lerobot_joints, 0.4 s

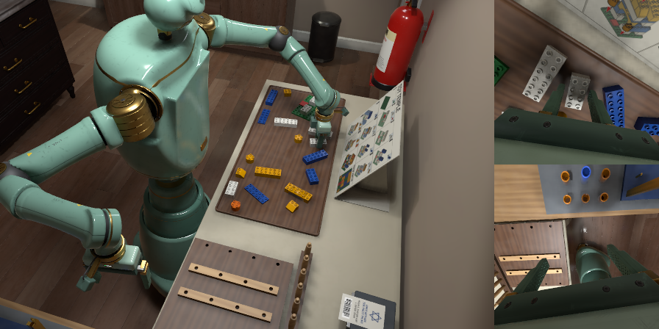R joints 106 131 -95 124 -134 118 -147, 158 -562 225, 0 0 -100, -99 -17 0, 110. L joints 79 41 -101 76 103 -78 -104, 521 288 28, 0 1 -100, 28 -96 -1, 44. Torso joints 362. Base. Camera 546 -927 1091, -18 68 -72, 96 28 2
{"right_j1.pos": 106.2, "right_j2.pos": 131.2, "right_j3.pos": -95.3, "right_j4.pos": 123.5, "right_j5.pos": -133.9, "right_j6.pos": 117.8, "right_j7.pos": -147.1, "right_grip.pos": 100, "left_j1.pos": 78.7, "left_j2.pos": 40.6, "left_j3.pos": -101.4, "left_j4.pos": 75.9, "left_j5.pos": 103.4, "left_j6.pos": -77.6, "left_j7.pos": -103.5, "left_grip.pos": 40, "t1.pos": 361.9, "forward.pos": 0.0, "left.pos": 0.0, "turn_left.pos": 0.0}

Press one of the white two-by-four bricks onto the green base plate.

{"right_j1.pos": 106.2, "right_j2.pos": 131.2, "right_j3.pos": -95.3, "right_j4.pos": 123.5, "right_j5.pos": -134.0, "right_j6.pos": 117.8, "right_j7.pos": -147.1, "right_grip.pos": 100, "left_j1.pos": 78.8, "left_j2.pos": 40.8, "left_j3.pos": -101.4, "left_j4.pos": 76.3, "left_j5.pos": 103.2, "left_j6.pos": -77.5, "left_j7.pos": -103.3, "left_grip.pos": 0, "t1.pos": 361.9, "forward.pos": 0.0, "left.pos": 0.0, "turn_left.pos": 0.0}
